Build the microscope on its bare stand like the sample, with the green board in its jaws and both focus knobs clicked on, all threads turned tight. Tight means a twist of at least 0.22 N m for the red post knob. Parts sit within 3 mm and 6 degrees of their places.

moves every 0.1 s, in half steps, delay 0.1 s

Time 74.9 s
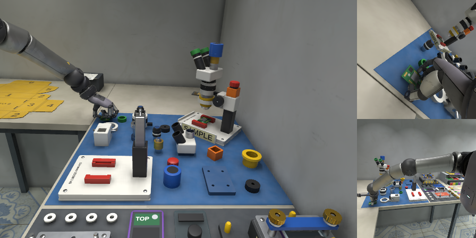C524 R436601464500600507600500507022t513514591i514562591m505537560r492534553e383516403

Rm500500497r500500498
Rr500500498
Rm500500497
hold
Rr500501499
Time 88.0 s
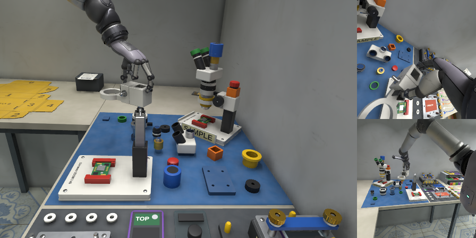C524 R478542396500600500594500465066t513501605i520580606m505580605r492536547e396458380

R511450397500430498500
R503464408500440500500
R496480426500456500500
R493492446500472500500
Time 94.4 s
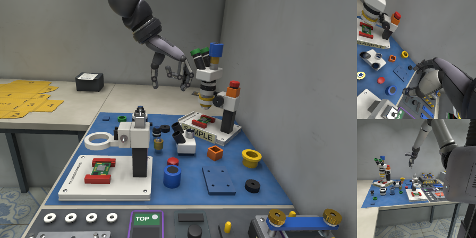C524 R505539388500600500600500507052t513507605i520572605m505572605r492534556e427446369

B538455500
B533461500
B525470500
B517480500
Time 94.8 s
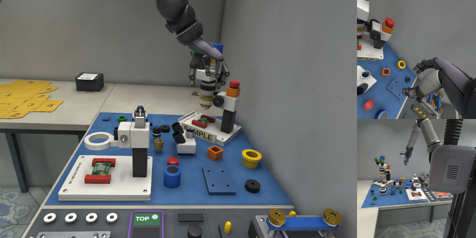C524 R526539398499600500600501507052t513507605i520572605m505572605r492534556e447446378

B508491500
hold
hold
hold
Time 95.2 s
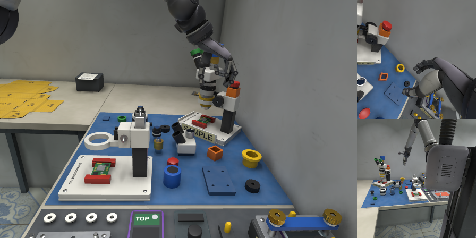C524 R527538399500600501600500507052t513507605i520572605m505572605r492534556e449446379

hold
hold
hold
hold
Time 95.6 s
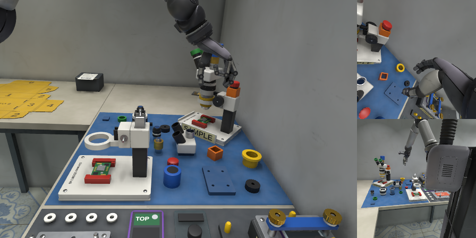C524 R528539399500600500600500507052t513507605i520572605m505572605r492534556e449446379

hold
hold
hold
R491504513500504500500
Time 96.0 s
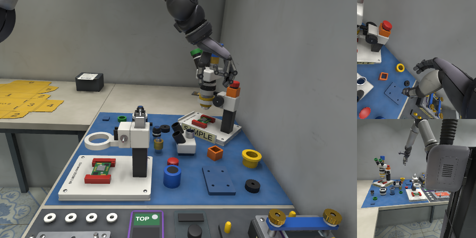C524 R527539399500600500600500507052t513507605i520572605m505572605r492534556e449446379

R480512529500508500500
R463528554500522500500
R448548577500536500500
R435572598500552500500
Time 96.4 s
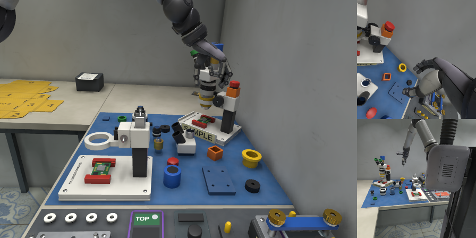C524 R523542405500600501600500497052t513507605i520572605m505572605r492534556e445449391

R428590608500564500500
R426604612500570500500
R426612610500572500500
R426616608500572500500
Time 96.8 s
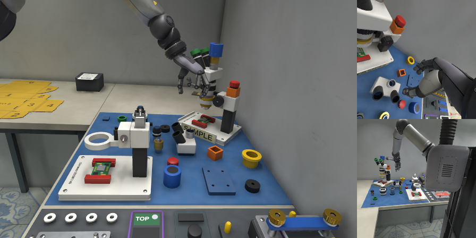C524 R512558423500600500592500460052t513507605i520572605m505572605r492534556e434467416

R425618604500572500500
R429618600500568500500
R435614590500562500500
R446600573500550500500
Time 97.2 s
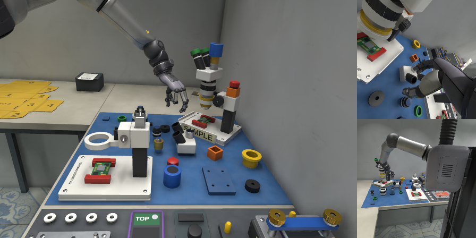C524 R501577440500600500570500428052t513507605i520572605m505572605r492534556e430490426

R459584554500538500500
R474562533500524500500
R483542519
R492526508
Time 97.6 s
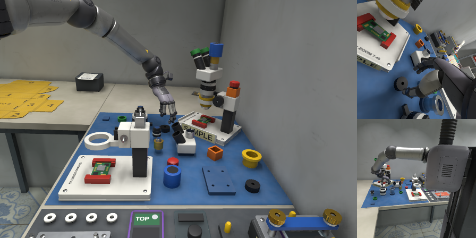C524 R496590448500600499556499417052t513507605i520572605m505572605r492534556e433504427

R496516504
hold
R498502500
hold
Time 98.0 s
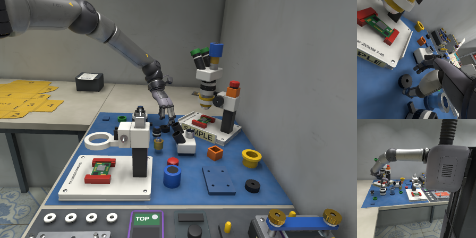C524 R496592449500600500556500417052t513507605i520572605m505572605r492534556e434507427

hold
hold
hold
R498496498
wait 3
R496510496
R496522496
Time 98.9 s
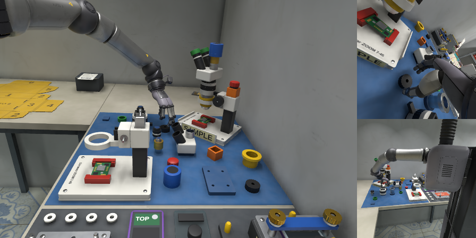C524 R496592448500600500556500417052t513507605i520572605m505572605r492534556e434507427

R496532496
R498532498t500504500i500496500m500496500
R498528498t500511500i500488500m500488500
R498518498t500511500i500488500m500488500
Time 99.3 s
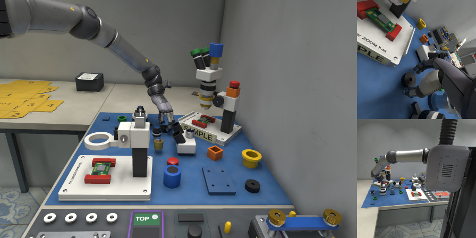C524 R496597448500600500556500417044t513511605i520567606m505568605r492534556e435511426

R498510498t500510500i500493500m500493500
Rt500504499m500499499r500500499
Rt501511498i499496499m500496499r500500497
Rt502518495i499492498m500492497
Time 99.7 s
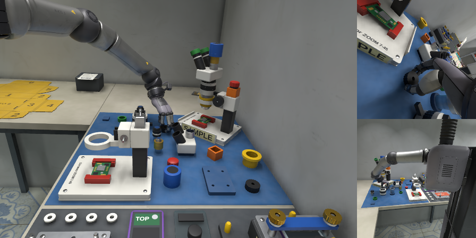C524 R496599448500600500556500417033t513517605i520562606m505562605r492534555e435512426

Ri499491498
Rt501519495i499489498m500489497r500500498
Rr500500498
Rr500500498
R498490498r500500498
R496474498
R496460494496494506500t501520495r500500498
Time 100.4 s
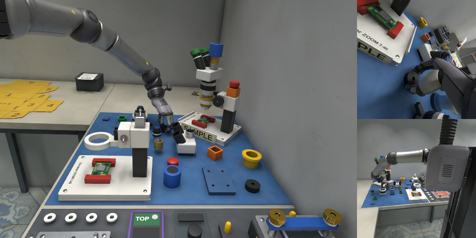C524 R496598448500600500556500417031t513517604i520560605m506561605r492534551e435511426

R493454490489484515500
R489456483481474525500t502520495r500501498
R487460479476464533500
R483462473472460540500
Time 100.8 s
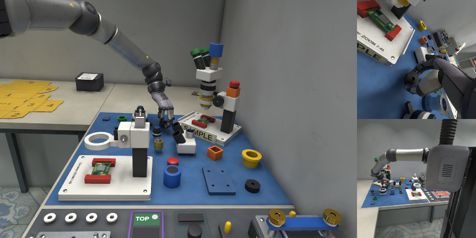C524 R494592446492599493563500423031t512517604i520560605m506561605r492534549e435505426

R480464471470456544500
R478466469470456544500r500501499
R480470469472456542500
R480474471474458539500
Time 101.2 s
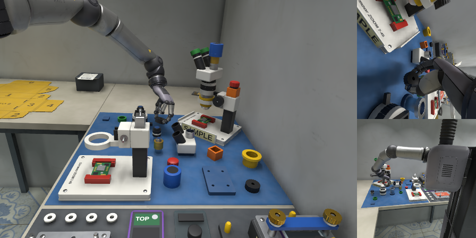C524 R491586441472592473580506440031t513517604i520560605m506561605r492535548e437500426

R480478471474460537500
R480480471474462537500
R480480471474462535500
R480480471476462537500
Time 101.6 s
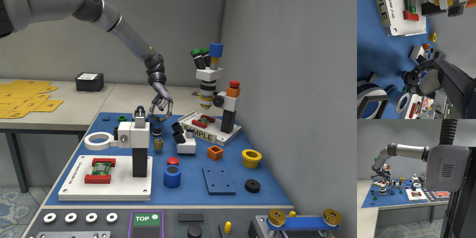C524 R488582436462579453589517458031t513517604i520560605m506561605r492536547e437497425

R478480469476462537500
R478482467474462537500
R476482465472460540500
R474482463470456542500e500482496
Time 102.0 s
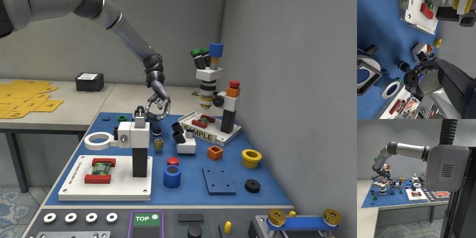C524 R485579430459563434591532474031t513517604i520560605m506561605r492536547e438495425

R472480459470454544500
R469480452469452548500
R467478446467448550500
R465478440465446552500
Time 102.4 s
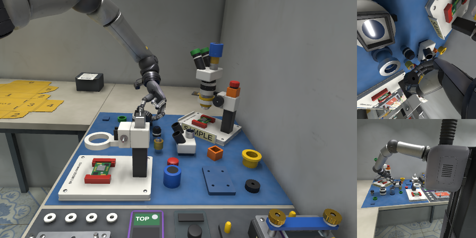C524 R481575423466540415585552490031t513517604i520560605m506561605r492536547e437491425

R465478436463444552500
R464478426463446552500
R466478418465446550500
R469480410468454546500
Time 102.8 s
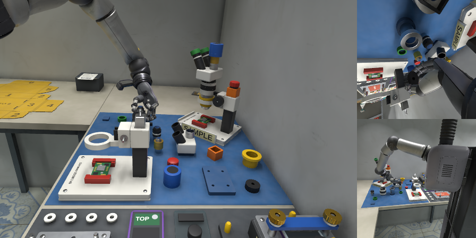C524 R476571412487514402567574502031t513517604i520560605m506561605r492536547e434485424

R475482407476464535500
R484486417483476523500
R490490434
R496494456
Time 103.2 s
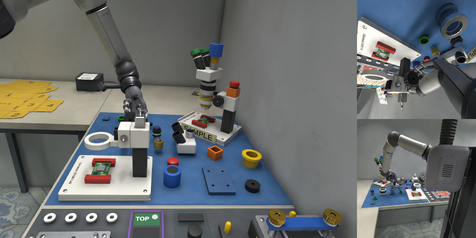C524 R473568397506500400551586503031t513517604i520560605m506561605r492536547e431480423

R498498472
R499498484
hold
R498498496
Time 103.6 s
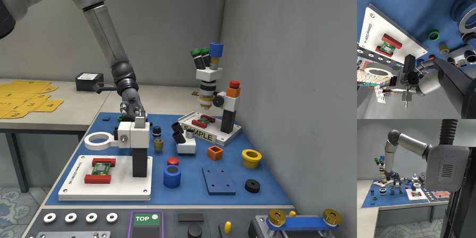C524 R473568393507499400550587503031t513517604i520560605m506561605r492536547e431479423

hold
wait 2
R497498490
R499498482502498500500
R499498476
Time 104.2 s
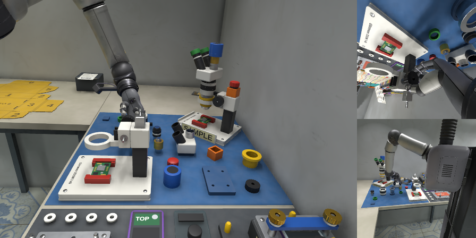C524 R473568392507499400550587503031t513517604i520560605m506561605r492536547e431479423

R501500478
R499498482
R499500486
R499498490
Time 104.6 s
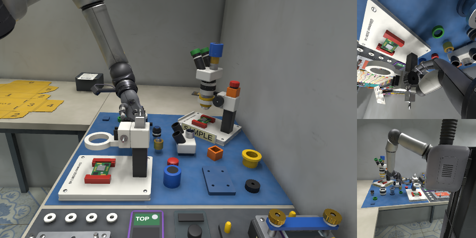C524 R473568389508500400550587504031t513517604i520560605m506561605r492536547e431478423

hold
R498498496
hold
hold
